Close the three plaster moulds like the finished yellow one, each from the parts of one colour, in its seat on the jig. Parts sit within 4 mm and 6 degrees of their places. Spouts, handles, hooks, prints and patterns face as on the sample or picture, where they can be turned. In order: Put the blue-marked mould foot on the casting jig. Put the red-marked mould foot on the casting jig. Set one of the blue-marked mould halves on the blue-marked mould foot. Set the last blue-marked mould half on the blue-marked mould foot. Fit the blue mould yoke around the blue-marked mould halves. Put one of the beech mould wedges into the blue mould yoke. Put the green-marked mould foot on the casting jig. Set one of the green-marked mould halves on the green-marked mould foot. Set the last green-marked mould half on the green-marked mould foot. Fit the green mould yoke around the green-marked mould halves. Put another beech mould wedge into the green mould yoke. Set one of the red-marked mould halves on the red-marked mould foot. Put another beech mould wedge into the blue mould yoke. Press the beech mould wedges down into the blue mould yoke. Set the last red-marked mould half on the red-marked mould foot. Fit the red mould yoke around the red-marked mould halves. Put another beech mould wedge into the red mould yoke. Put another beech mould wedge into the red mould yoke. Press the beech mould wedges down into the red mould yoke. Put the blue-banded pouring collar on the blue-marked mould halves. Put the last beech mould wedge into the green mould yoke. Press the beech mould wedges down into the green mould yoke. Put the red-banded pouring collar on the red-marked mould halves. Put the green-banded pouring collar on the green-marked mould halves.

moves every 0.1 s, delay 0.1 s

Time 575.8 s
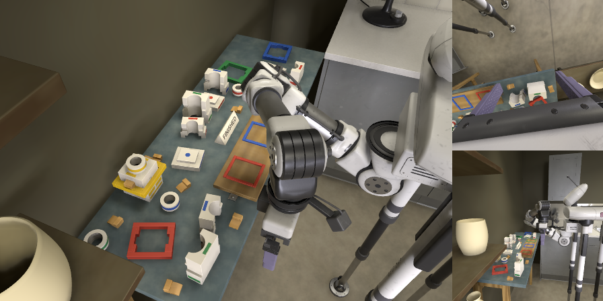C548 R527647328500600500461500408110e524624411

hold
R500497500
R500491500e500491500
R500483500e500482500
R500476500e500477500
R500474500e501476499
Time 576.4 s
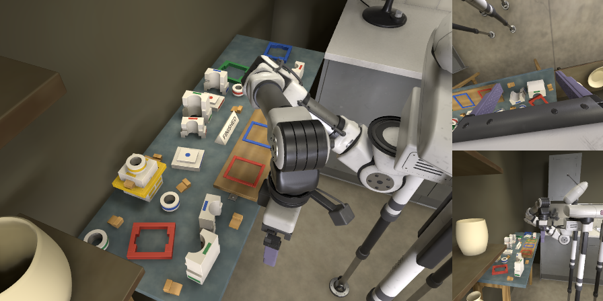C548 R527642328500600500461500408110e525620411

R500476500e501477499
R500479500e500480500
R500482500e499481500
R500488500e499484502
hold
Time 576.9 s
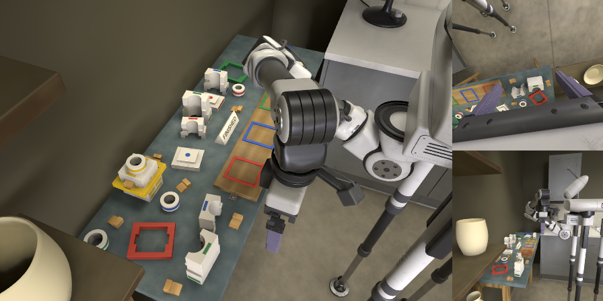C548 R527631328500600500461500408110e525608411

hold
hold
hold
hold
B499499500
B497493500
